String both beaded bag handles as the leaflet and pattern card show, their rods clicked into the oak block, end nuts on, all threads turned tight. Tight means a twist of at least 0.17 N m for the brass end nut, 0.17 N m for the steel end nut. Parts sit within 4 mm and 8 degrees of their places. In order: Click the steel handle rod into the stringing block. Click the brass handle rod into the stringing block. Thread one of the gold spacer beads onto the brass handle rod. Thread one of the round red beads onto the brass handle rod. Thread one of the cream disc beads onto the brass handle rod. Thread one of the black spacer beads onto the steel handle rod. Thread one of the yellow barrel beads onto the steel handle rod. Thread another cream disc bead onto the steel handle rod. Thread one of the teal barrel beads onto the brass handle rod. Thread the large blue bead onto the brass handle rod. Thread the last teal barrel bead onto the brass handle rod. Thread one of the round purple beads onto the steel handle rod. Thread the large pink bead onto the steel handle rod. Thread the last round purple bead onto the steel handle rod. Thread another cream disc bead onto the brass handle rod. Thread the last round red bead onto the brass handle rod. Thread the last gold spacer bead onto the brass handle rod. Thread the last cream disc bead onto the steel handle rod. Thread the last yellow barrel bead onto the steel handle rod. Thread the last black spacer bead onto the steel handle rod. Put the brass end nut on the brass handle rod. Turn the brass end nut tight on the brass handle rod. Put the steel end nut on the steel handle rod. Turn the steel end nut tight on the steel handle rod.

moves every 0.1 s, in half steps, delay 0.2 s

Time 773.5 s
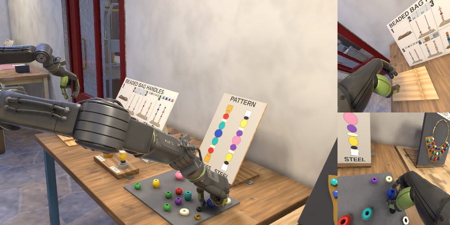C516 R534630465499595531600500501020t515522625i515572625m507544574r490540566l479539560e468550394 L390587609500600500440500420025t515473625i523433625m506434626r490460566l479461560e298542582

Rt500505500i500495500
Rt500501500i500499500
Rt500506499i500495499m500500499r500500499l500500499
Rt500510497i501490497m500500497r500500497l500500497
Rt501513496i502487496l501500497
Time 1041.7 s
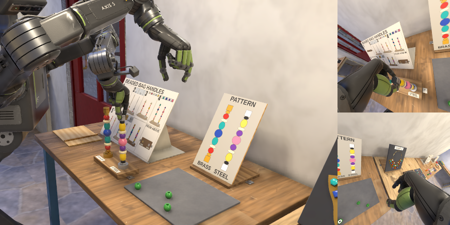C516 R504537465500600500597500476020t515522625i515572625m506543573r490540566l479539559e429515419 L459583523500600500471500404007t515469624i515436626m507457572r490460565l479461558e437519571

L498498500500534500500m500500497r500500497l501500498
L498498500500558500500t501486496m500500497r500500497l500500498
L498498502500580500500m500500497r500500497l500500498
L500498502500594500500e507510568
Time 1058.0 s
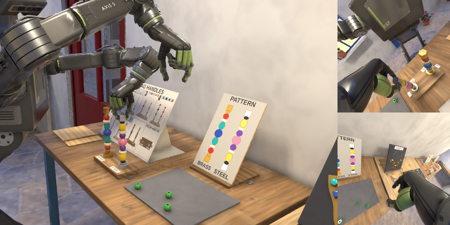C516 R504537465500600500597500476020t515522625i515572625m506543573r490540566l479539559e429515420 L459583523500600500591500542011t520472624i515438626m507455563r490457556l478458551e443541591

L498500502498422500500t496503500i499492500m500501504r500502506l501502505
L498498502498416500500i500498500m500501507r500501503l501501503
L498498502498416500500t498498500m499500506r500503504l501501505e473474568
L498498500498416498500m499500505r500502504l500500504
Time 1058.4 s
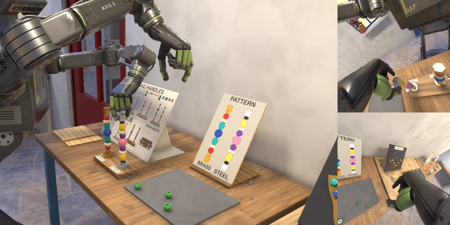C516 R504537465500600500597500476020t515522625i515572625m506543573r490540566l479539559e429515419 L459583523500600500557500582022t517479624i515427625m507456568r490459560l478460554e440540604

L498498500498422498500
L498498500498436500500t499500500r500500502e477454525
L498498502498454500500m500500501r500499501l501500501
L498498502498476500500r500499501
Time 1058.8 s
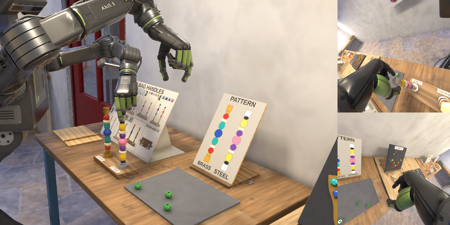C516 R504537465500600500597500476020t515522625i515572625m506543573r490540566l479539559e429515419 L459583523500600500495500600020t516478624i515428625m506457573r490461565l478460559e433530617

hold
hold
hold
Lt500496500i500504500
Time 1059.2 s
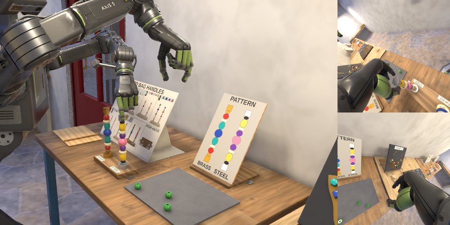C516 R504537465500600500597500476020t515522625i515572625m506543573r490540566l479539559e429515419 L459583523500600499484501599020t515478624i515428625m506457574r490460566l479461559e432527618

hold
Lt500496500i500504500
Lt500496500i500504500
Lt500501500i500504500
Li500505500
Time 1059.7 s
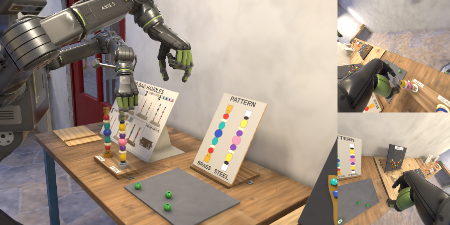C516 R504537465500600500597500476020t515522625i515572625m506543573r490540566l479539559e429515419 L459583523500600499484500599015t515474624i515432625m506457574r490460566l479461559e432527618

Li500505500
Li500505500
Li500505500
Li500505500
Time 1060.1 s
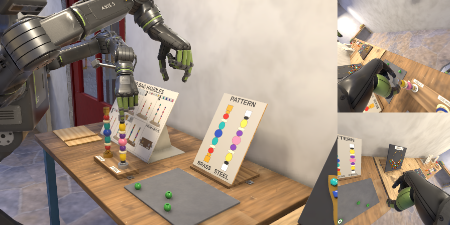C516 R504537465500600500597500476020t515522625i515572625m506543573r490540566l479539559e429515419 L459583523500600499484501599013t515475624i516437626m506457574r490460566l479461559e432527618

Lt500496500i500504499
Lt502483496i503516494m500500498r500500498l500500499
Lt503471490i505527486m500500497r500500497l500500497
Lt504466486i507532482m500500497
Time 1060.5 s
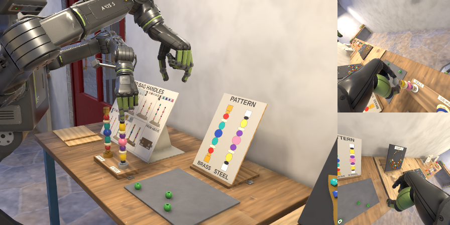C516 R504537465500600500597500475020t515522625i515572625m506543573r490540566l479539559e429515419 L459583522500600499484501599012t515475624i516440626m506457574r490460566l479461559e432527618

L496498503500508500500i506531483m500500497r500500497l501500497
L496498503500530500500t504466486i506532482m500500497r500500497
L496498503502552500500i507532483m500500497l501499498e520540481
L496498503502572500500m500500497r500500497l500500498
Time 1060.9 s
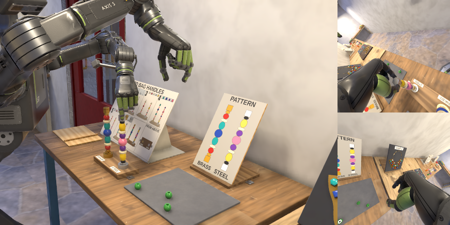C516 R504537465500600500597500476020t515522625i515572625m506543573r490540566l479539559e429515419 L459583523500600500490500599008t515472624i516442625m506456570r490460562l479460556e433530617

L494498503502586500500
L492498503500592500500t497468487m500500497r500499497l500500498e530530434
L492498503500586500500
L495498505502572500500t495469487i507533482m500500497l500499498
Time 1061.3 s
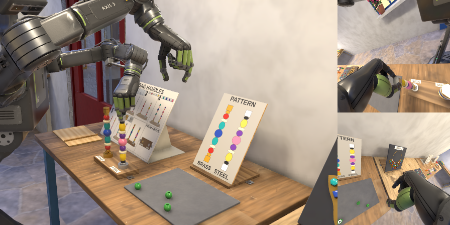C516 R504537465500600500597500475020t515522625i515572625m506543573r490540566l479539559e429515419 L459583522500600500545500590007t521471624i516441625m506456567r490460559l479460554e439539607

L495498505502552500500
L495498505502526500500t494469487m500499498r499499499l500499499
hold
Lt492468487i507534482r500498499
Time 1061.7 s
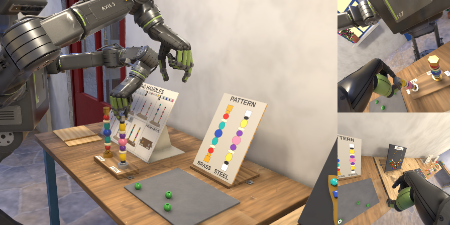C516 R504537465500600500597500476020t515522625i515572625m506543573r490540566l479539559e429515419 L459583522500600499580501560007t522471624i516441625m506456564r490459557l478459551e442541597

hold
Lt496481494i504522491r500499500
Lt499497499i501504499r500501500
Lt500502500i500498500
Lt500503500i499497500
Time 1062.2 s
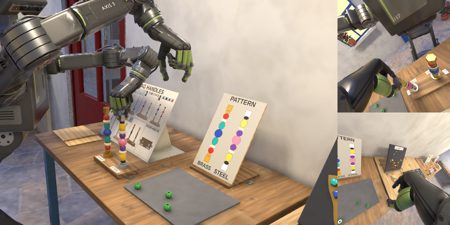C516 R504537465500600500597500476020t515522625i515572625m506543573r490540566l479539559e429515419 L459583522499600500581501559009t523471624i516440626m506455563r490458556l478459551e442541597

L499498504500500498500t498507500i499491499m500500502r500501502l500501501
Lt496508500i500489499m500499504r500502503l501502503
Lt495503500m500500505r500501505l501502505
Lt495500500i500497500m500501507
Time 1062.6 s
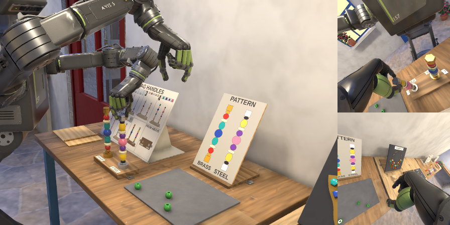C516 R504537465500600500597500476020t515522625i515572625m506543573r490540566l479539559e429515419 L459583523500600500581500559017t522477624i515434625m506455564r490459557l478459552e442541597

Lm500502507r500500503
Lm500501505r500500502l500500502
Lt499499500r500500502
Lr500500502l500500502
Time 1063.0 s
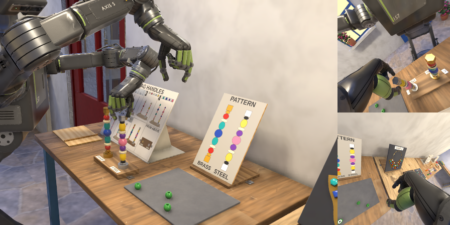C516 R504537465500600500597500476020t515522625i515572625m506543573r490540566l479539559e429515419 L459583523500600500581500559021t516478624i515428625m506457572r490460562l479461556e442541597

Lm500500501r500500502l500500502
L498496502t500511500i500490500r500500502
L498490502t500518500i500483500
L496480503
L491470505i500492500
L484466514e497478508
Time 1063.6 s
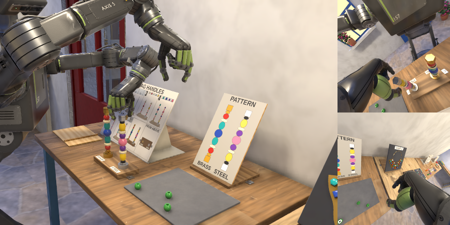C516 R504537465500600500597500476020t515522625i515572625m506543573r490540566l479539559e429515419 L459582523500600500581500559039t515490624i515415625m506457574r490460565l478461559e442540597

L472468530e490478532
L457472544
L448476551
L447476553
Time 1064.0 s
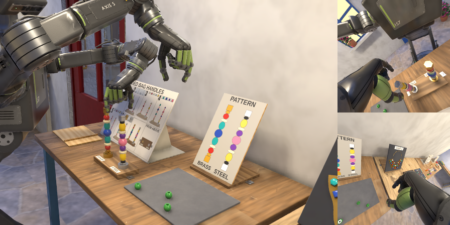C516 R504537465500600500597500476020t515522625i515572625m506543573r490540566l479539559e429515419 L455575527500600500581500559047t515496624i515411625m506457574r490460566l478461559e440536605

L445476556
L445478556e471492558
L447478553e469488555
L454482546e472492546
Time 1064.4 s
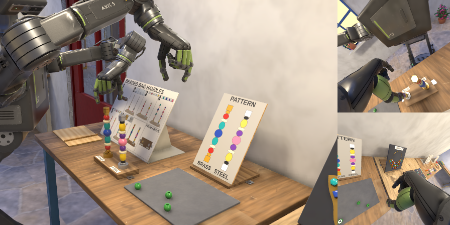C516 R504537465500600500597500476020t515522625i515572625m506543573r490540566l479539559e429515419 L443570539501600499581500559047t515496624i515411625m506457574r490460566l478461559e434535619

L466486533
L479490521
hold
hold
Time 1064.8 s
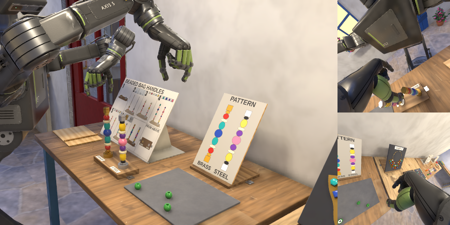C516 R504537465500600500597500476020t515522625i515572625m506543573r490540566l479539559e429515419 L434567548501600500581500559047t515496624i515411625m506457574r490460566l478461559e429534626

hold
hold
hold
hold
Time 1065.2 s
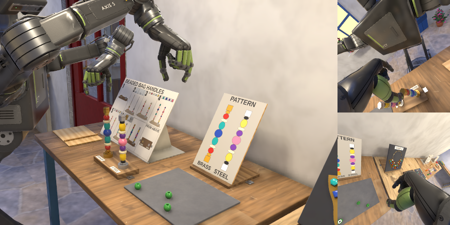C516 R504537465500600500597500475020t515522625i515572625m506543573r490540566l479539559e429515419 L434567548500600500581500559047t515496624i515411625m506457574r490460566l478461559e429534627

hold
hold
hold
hold
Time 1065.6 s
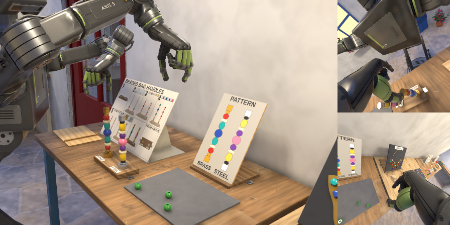C516 R504537465500600500597500476020t515522625i515572625m506543573r490540566l479539559e429515419 L434567548500600500581500559047t515496624i515411625m506457574r490460566l478461559e429534627

hold
hold
hold
hold
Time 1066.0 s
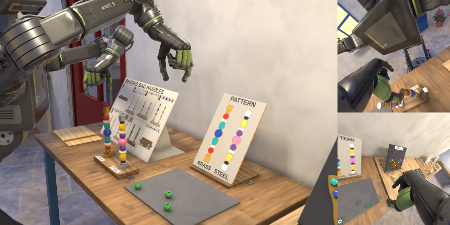C516 R504537465500600500597500476020t515522625i515572625m506543573r490540566l479539559e429515419 L434567548500600500581500559047t515496624i515411625m506457574r490460566l478461559e429534626

done
